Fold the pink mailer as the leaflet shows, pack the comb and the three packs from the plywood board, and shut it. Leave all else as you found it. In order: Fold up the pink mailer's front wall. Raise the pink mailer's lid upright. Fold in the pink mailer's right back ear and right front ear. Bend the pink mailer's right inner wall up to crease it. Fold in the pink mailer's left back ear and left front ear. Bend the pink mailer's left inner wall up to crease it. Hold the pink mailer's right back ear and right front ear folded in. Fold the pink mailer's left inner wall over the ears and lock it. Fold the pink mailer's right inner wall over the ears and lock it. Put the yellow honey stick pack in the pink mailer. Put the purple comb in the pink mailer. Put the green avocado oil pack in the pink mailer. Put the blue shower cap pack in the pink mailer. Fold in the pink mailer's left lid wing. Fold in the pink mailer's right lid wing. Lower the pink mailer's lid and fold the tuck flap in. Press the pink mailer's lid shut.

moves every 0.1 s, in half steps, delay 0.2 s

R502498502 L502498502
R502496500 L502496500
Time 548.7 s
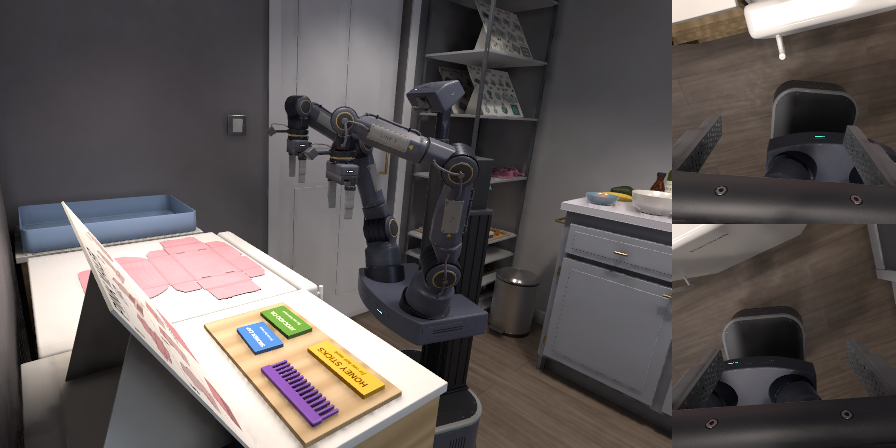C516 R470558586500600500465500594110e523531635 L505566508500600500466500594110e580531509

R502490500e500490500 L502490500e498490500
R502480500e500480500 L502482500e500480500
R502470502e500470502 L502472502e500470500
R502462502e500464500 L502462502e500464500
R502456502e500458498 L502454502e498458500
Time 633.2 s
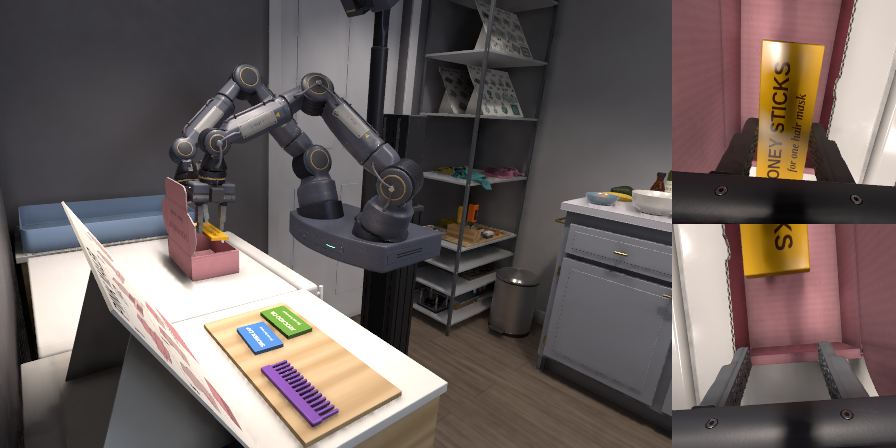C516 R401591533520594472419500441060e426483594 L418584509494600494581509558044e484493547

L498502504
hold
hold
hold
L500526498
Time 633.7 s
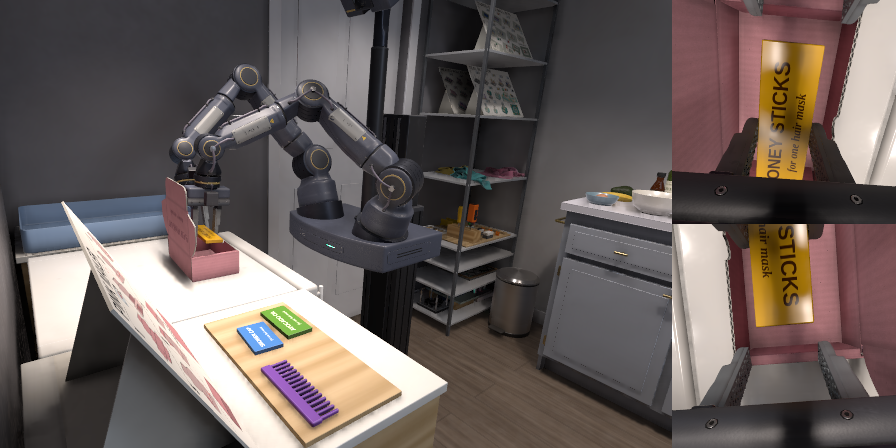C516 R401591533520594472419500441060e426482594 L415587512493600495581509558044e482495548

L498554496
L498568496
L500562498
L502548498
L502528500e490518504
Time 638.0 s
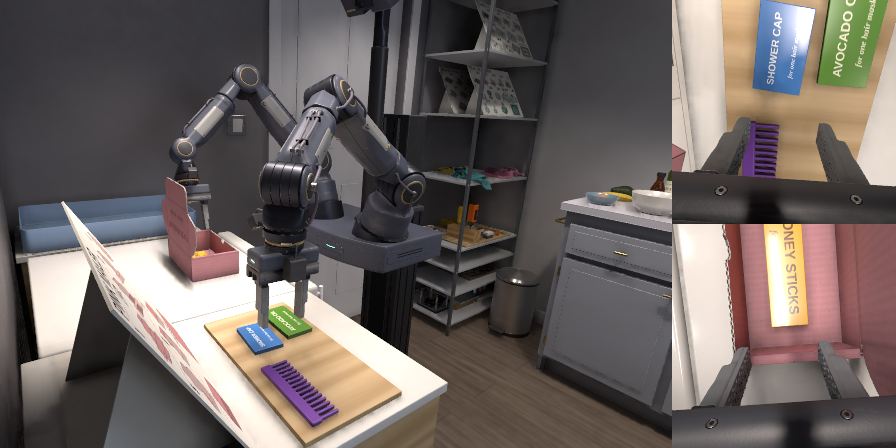C516 R401591533520594472419500441060e426482594 L483590399499600499579502561059e499503468

L539508411500500498500
L525504446
hold
L498496500
hold
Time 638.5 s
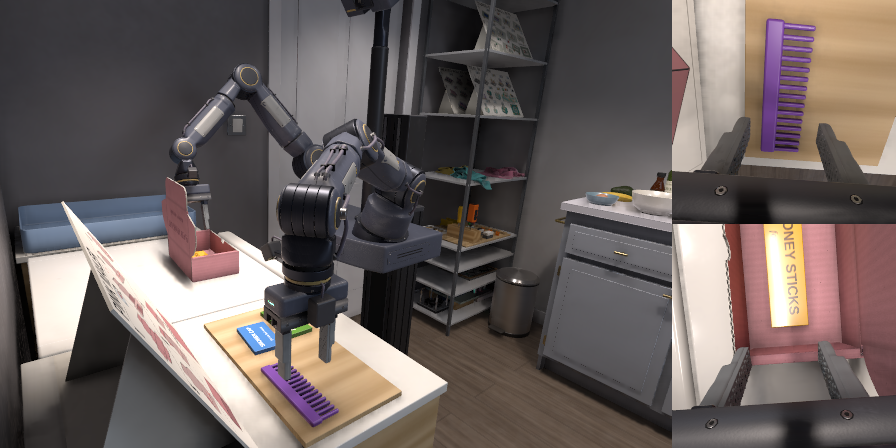C516 R401591533520594472419500441060e426482594 L493592377500600500579500561059e508519453

hold
hold
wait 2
L498496504
hold
hold
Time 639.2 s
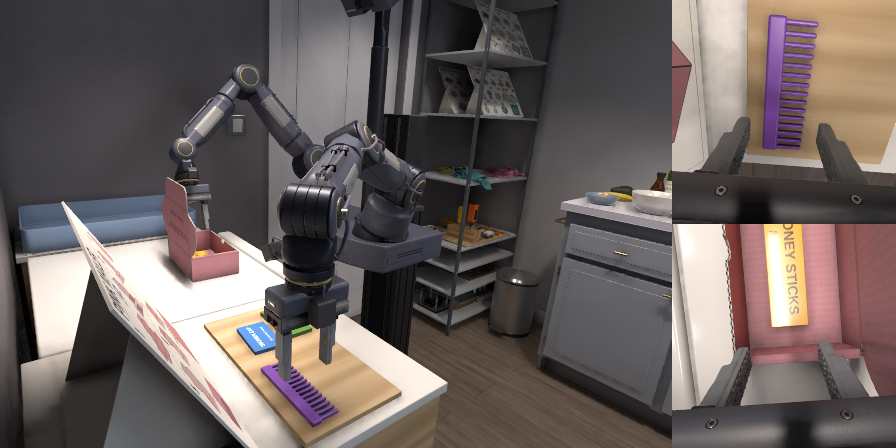C516 R401591533520594472419500441060e426482594 L493592377500600499579500561059e508519453

L502500502
hold
L498512510
L488534522e476502510
L484544526502500500500e474508512
L488542520
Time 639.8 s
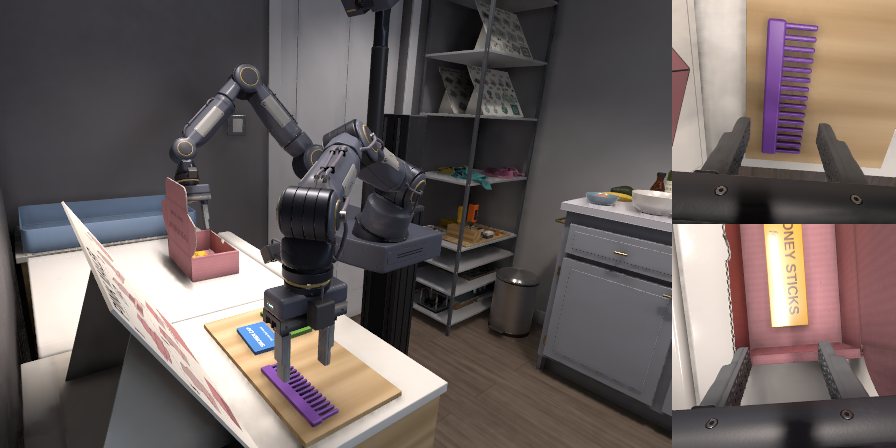C516 R401591533520594472419500441060e426482594 L492594378500600499579500561059e508519454

L496534512
L498528506
L500518504
hold
hold
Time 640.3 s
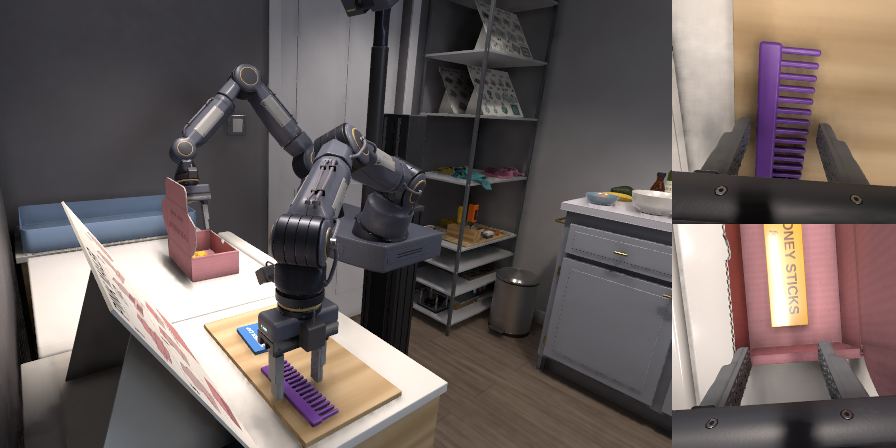C516 R401591533520594472419500441060e426482594 L490604382500600500579500561059e504521455

hold
L500498502500498500483
hold
hold
hold
hold
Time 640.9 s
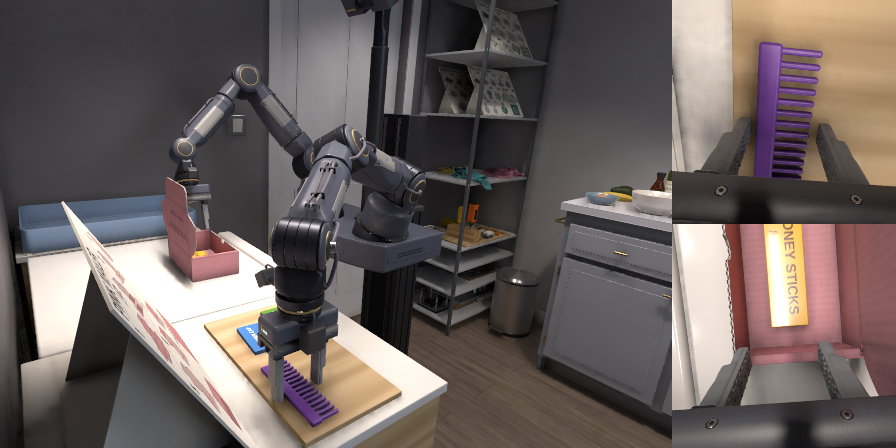C516 R401591533520594472419500441060e426482594 L490605382500600500579500562057e503522455

hold
L498478504
L494440510
L484418530498502500500
L471422560
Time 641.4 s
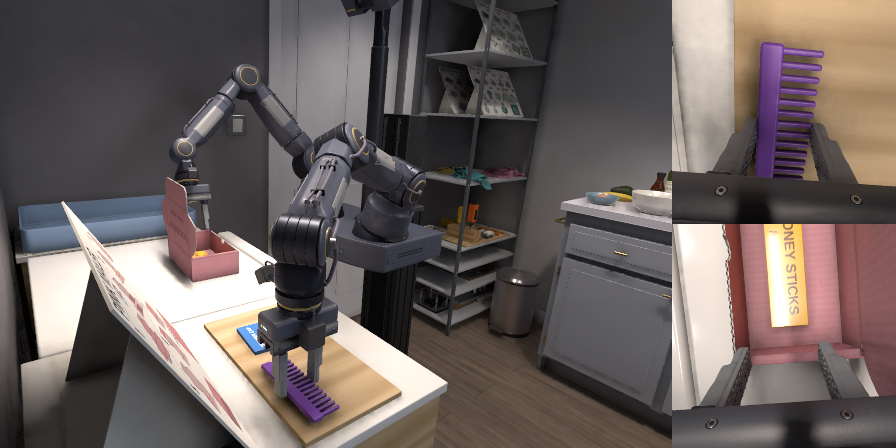C516 R401591533520594472419500441060e426482594 L489601382500600500579500562047e503521456

L457442589500502502500e465420575
L448466609498500502500
L444486621498500502500
L442490623498502502500e475442590
L442490625e477450590
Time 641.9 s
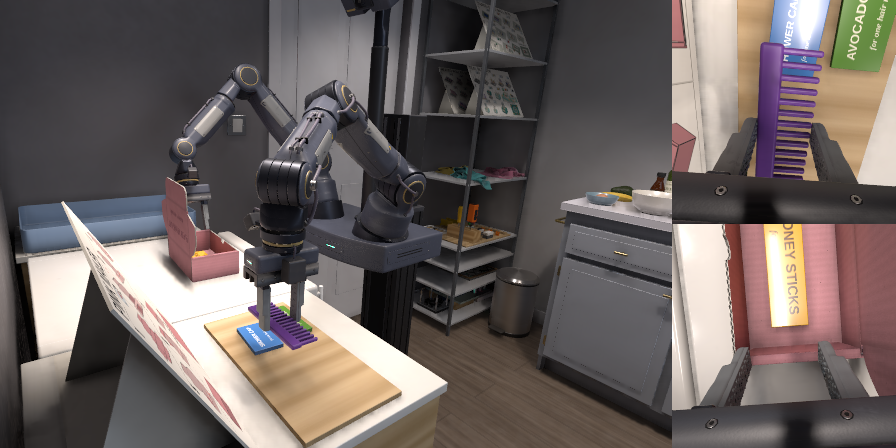C516 R401591533520594472419500441060e426482594 L479587403498600498579503561047e497500472

L444490621500502502500e483458588
L444490621500502504500e487462586
L442492623e489470588
L442490621498500502500e493476586
L442490623498500502500e495480588
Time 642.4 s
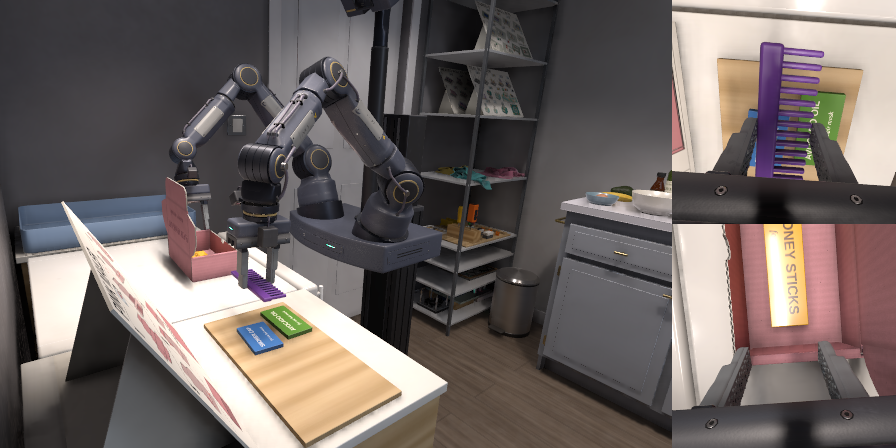C516 R401591533520594472419500441060e426482594 L462584438495600497580506560047e492485501

L444490619498502502500e495486584
L438494621500502502500e493494584
L434496619500502502500e491504580
L432494615e491510576
L428496613500500502500e487518572
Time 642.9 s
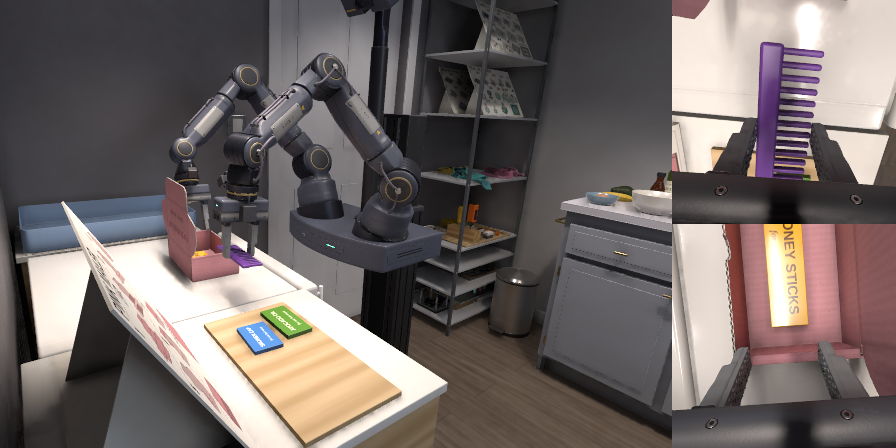C516 R401591533520594472419500441060e426482594 L445583471494600495581508559047e491482525

L422498611e483524568
L422498609e481530562
L422498609e481536556
L427508597e477540546
L439526577e472544532
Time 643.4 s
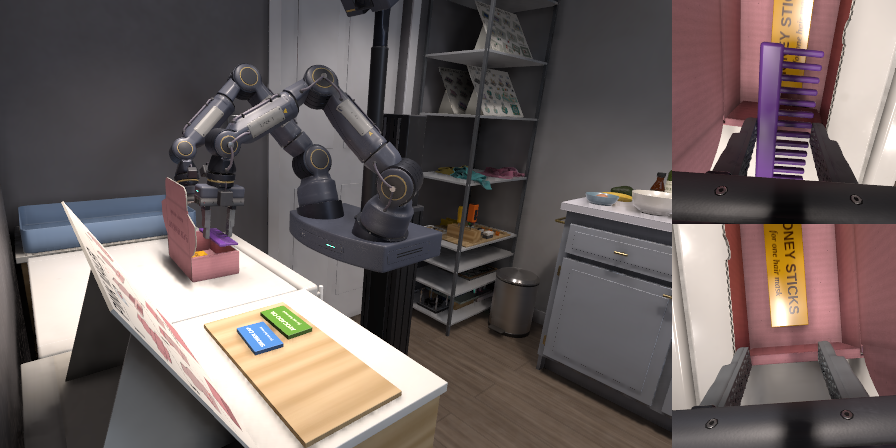C516 R401591533520594472419500441060e426482594 L424582500493600495580509559047e487489543

L461528547
L484516520
hold
hold
hold
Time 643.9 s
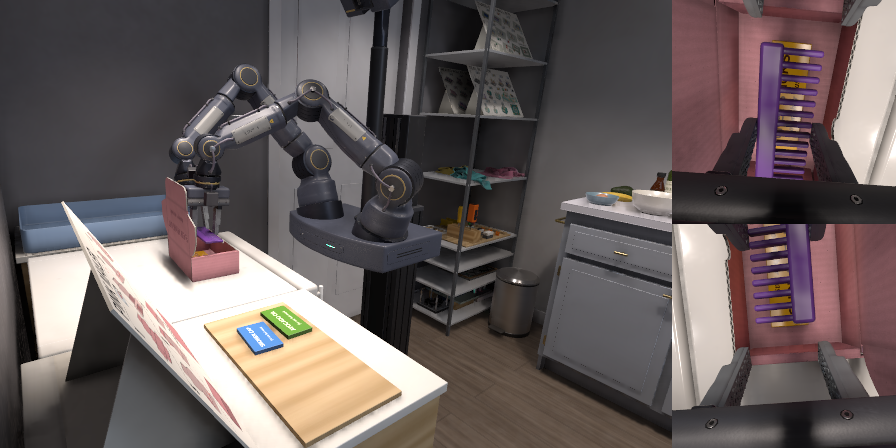C516 R401591533520594472419500441060e426483594 L415587512493600495580509559047e482495548

hold
hold
L504498496
hold
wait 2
L500524498
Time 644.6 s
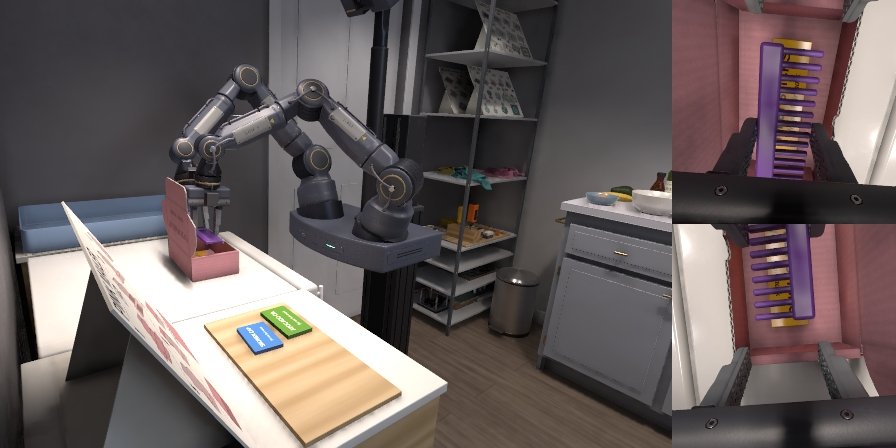C516 R401591533520594472419500441060e426483594 L415587511493600495580509559047e483495547

L498550498
L498560498
L498554498
L500540498e484524502
L502524500
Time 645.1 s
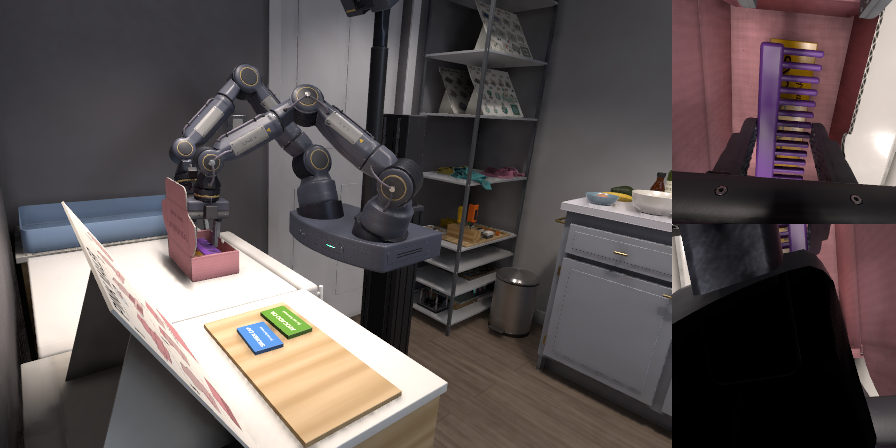C516 R401591533520594472419500441060e426483594 L414598511493600495580509559047e478500546

L502516500
L502514500
hold
hold
hold
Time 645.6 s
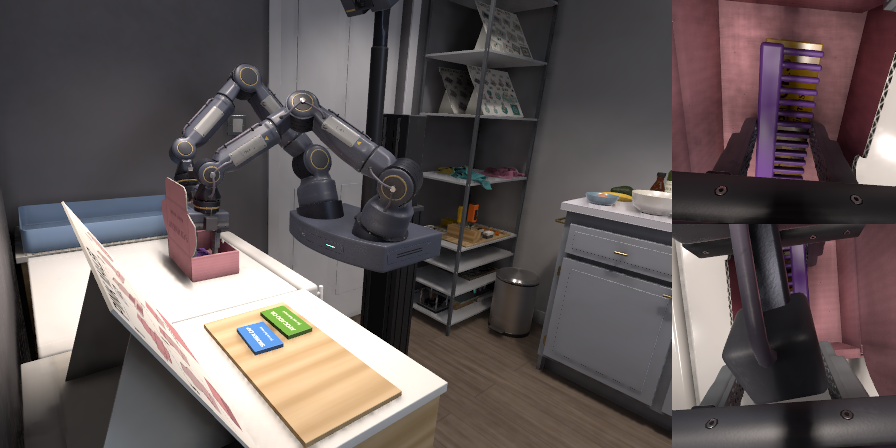C516 R401591533520594472419500441060e426482594 L414603511493600495581509559047e477503547

L502498500500500500520
hold
hold
hold
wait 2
L506474500
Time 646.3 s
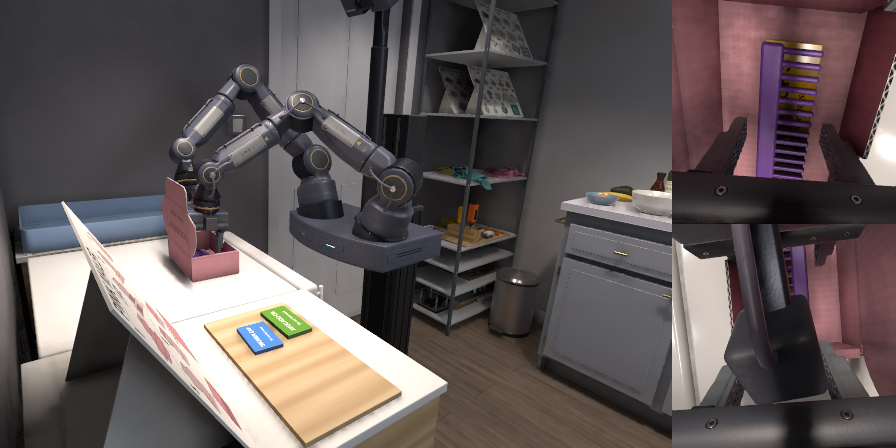C516 R401591533520594472419500441060e426482594 L414603511493600495581509559067e477503547

L510430504
L522402496
L538404475e544444497
L557432445e540448483
L575468419e531454466
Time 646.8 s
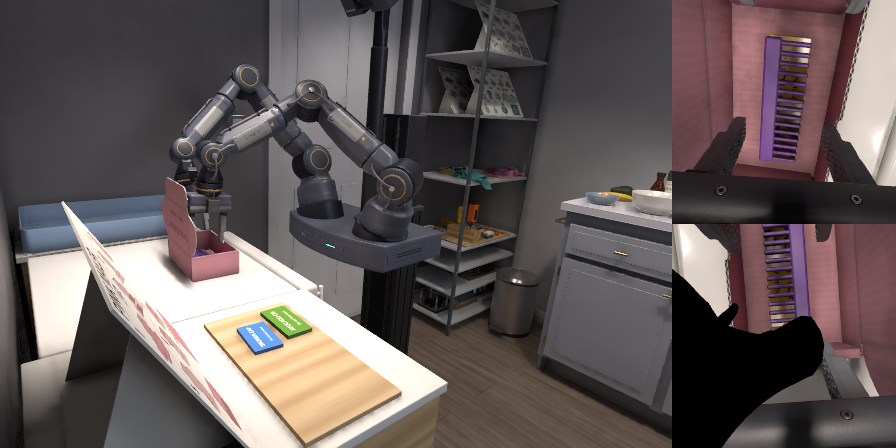C516 R401591533520594472419500441060e426483594 L419586509493600495580509559067e484493547

L585494401e523460450
L588500395e521466444
L588500397e521470440
L587502399e519474436
L585504399500500498500e517482432
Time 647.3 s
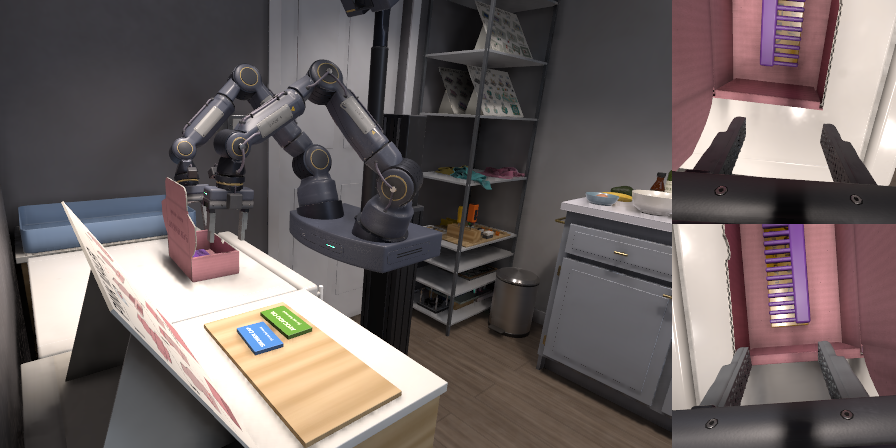C516 R401591533520594472419500441060e426483594 L440582484493600495581509559067e491482533

L586508395e513488424
L582514397502498496500e509496422
L582518395502498496500e505504418
L581520397502498496500e503514416
L580522393502496494500e503520412
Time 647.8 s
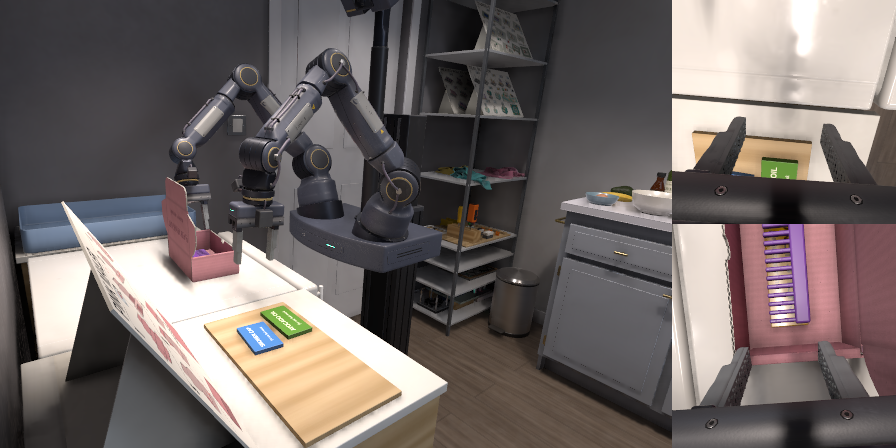C516 R401591533520594472419500441060e426482594 L462585456495600497580506559067e495479513

L578524395504496494500e503528412
L579524397504498496500e505534414
L563518421502498496500e507528434
L533510460e504516466
hold
